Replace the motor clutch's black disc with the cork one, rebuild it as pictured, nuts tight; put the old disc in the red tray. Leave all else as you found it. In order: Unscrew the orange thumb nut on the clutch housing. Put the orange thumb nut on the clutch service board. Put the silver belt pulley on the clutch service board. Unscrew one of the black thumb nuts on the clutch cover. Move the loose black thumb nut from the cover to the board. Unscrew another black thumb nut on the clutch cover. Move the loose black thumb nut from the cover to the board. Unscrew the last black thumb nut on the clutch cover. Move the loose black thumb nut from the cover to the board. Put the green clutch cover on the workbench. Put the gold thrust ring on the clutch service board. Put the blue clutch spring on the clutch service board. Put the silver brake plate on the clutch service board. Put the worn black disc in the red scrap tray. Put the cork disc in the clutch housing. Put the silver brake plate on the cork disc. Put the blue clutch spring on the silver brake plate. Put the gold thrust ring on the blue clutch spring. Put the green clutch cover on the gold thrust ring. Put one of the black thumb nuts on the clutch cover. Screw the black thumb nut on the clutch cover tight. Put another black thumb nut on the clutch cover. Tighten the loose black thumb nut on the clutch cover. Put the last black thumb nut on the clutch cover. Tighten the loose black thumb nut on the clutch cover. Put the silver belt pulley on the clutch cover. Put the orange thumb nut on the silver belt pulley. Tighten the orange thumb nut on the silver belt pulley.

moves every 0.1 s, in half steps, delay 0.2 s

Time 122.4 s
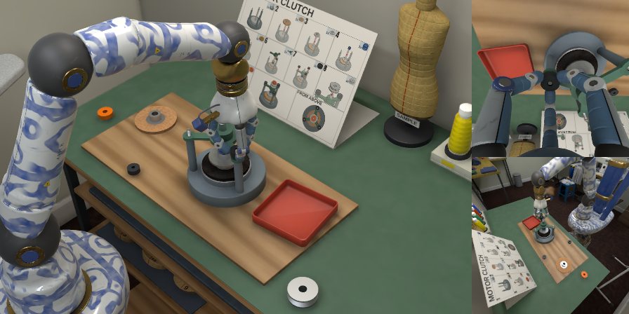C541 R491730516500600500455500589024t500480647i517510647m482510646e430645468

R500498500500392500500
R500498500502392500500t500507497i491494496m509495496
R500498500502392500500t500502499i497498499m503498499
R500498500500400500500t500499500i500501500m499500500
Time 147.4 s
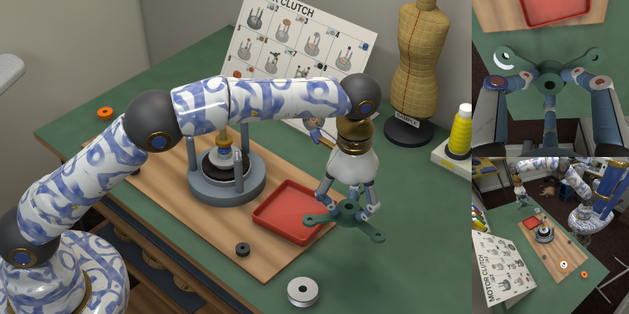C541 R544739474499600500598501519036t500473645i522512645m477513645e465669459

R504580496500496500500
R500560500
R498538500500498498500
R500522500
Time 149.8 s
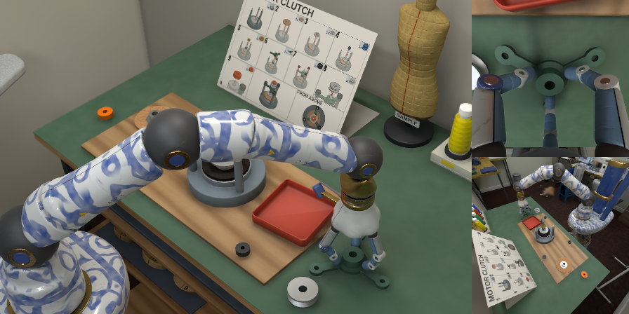C541 R545763472500600500597500525053t500465646i530517646m470517646e469675459

R500460502i501501500
R498436502500496500500
R496418504500492500500t500503500i497499500m503498500
R491406509500492500500t500503499i496498499m503498499
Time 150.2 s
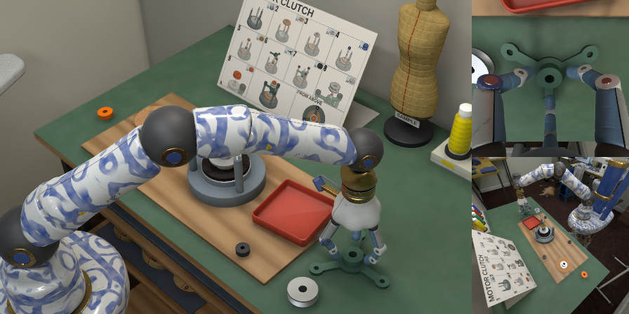C541 R545755472500600500597500526055t500465647i531518647m470518646e467672459

R484402517500490500500t500508498i490494497m509495498
R476404524500490502500t500501500i499499500m501499500
R467408531500488502500t500505499i494496499m506496499e474472504
R458420542500488500500t500498501i503502501m497502501
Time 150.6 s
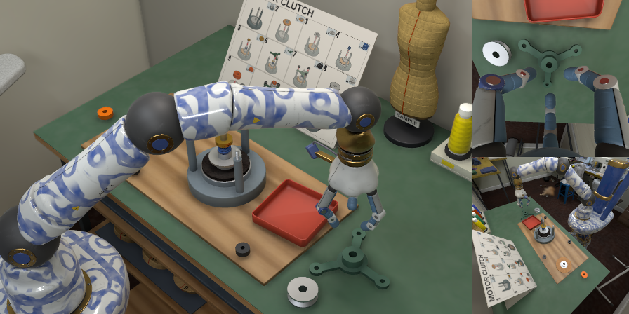C541 R542734476500600500595500533042t500470645i524514645m475514645e462665460

R449430551500488500500i503502501
R438444560500486502500
R434458564500486502500m498501501
R429470568500486502500
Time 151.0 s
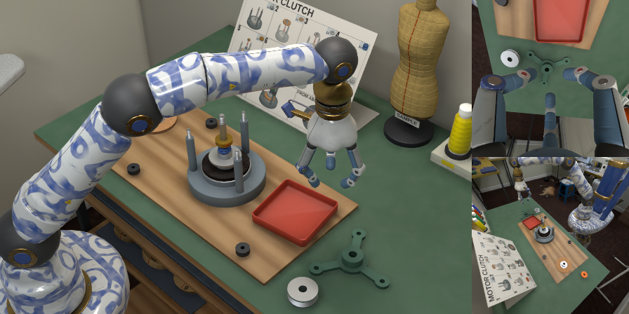C541 R530718487500600500591500542047t500469646i527516646m473516646e453657463

R427480571500486502500
R427490571500486500500
R427496571500486500500
R425498573502486502500
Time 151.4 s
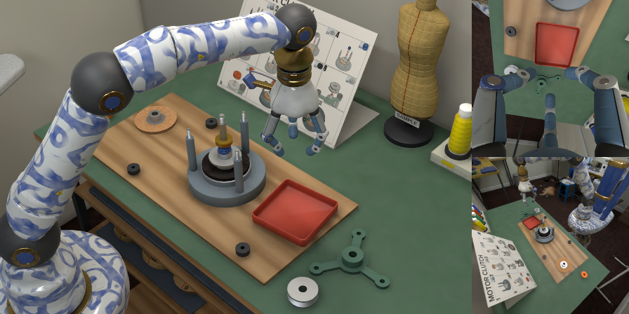C541 R515713502501600500586500552048t500469646i528516646m472516647e442650466

R427500573502488502500
R427500571500488502500
R427500571500488502500
R429502568502488500500
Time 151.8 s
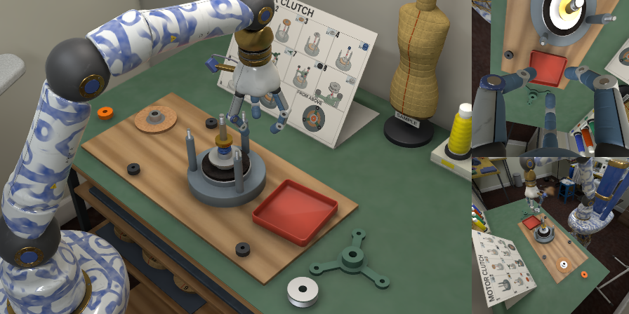C541 R498713519500600500580500560048t500469646i528516646m472516647e434647470

R438504558502490500500
R456508542500492502500
R475512526500492502500
R491508511
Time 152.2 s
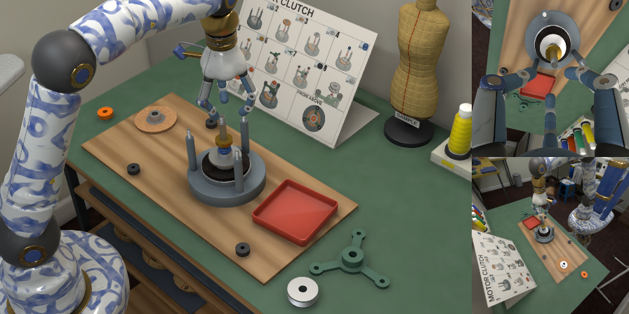C541 R485714532500600500575500566048t500469646i528516646m472516647e430646473

hold
hold
R500502500
R500514500
R500530500
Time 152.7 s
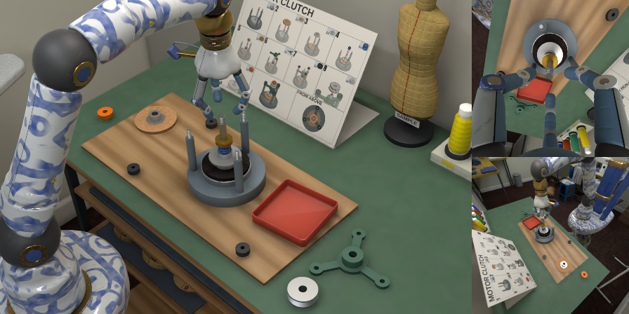C541 R484716533500600500574500567048t500469646i528516646m472516647e430646473

R500548500
R500560500
R500562500e516506500
R500556500
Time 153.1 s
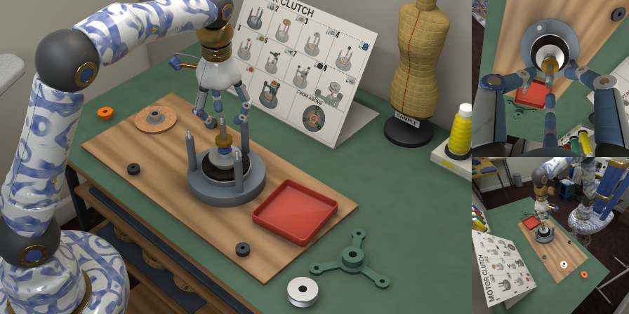C541 R484726533499600500574501567048t500469646i528516646m472516647e431647474

R500542498
R498528500
R500514500
hold
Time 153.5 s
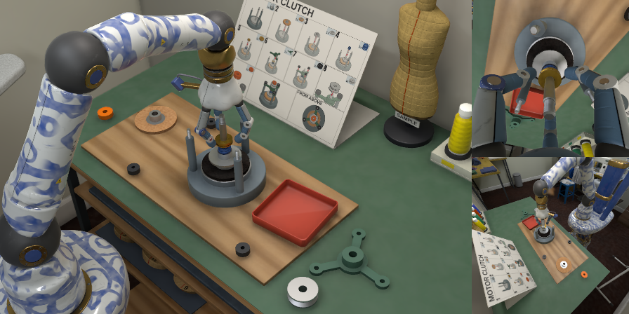C541 R484736533499600500574501568048t500469646i528516646m472516647e434648474

hold
Rt500502500i498499500m503498500
Rt500508500i493496500m507496500
Rt500501500i498499500m502499500
Rt500505499i493496498m507496498
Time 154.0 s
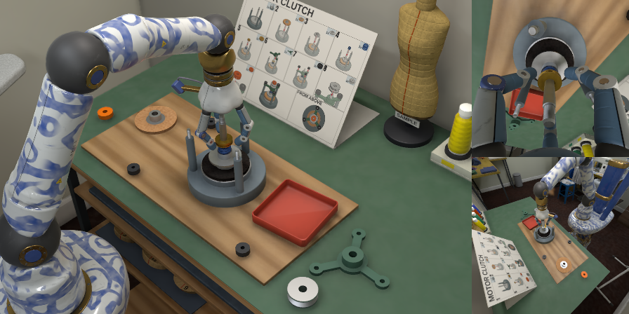C541 R484736533500600500574500568040t500473646i524514647m476514647e434648474

Rt500503500i497498500m503498500
Ri496498500m504498500
Rt500499501i501501501m499500501
Rt500502499i497498499m504497498
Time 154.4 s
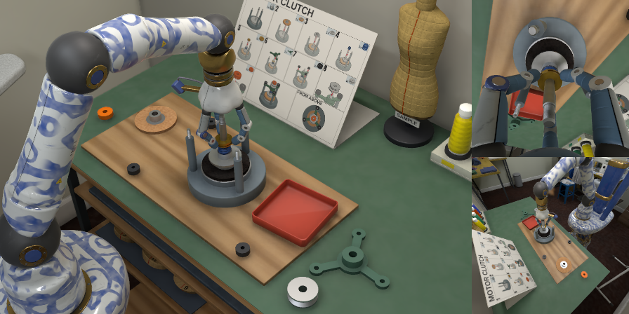C541 R484736533500600500574500568035t500474647i521513647m478513647e434648474

Rt500506497i492495496m509495495
Rt500509496i489494495m512493494
hold
Ri491495496m510494496
hold
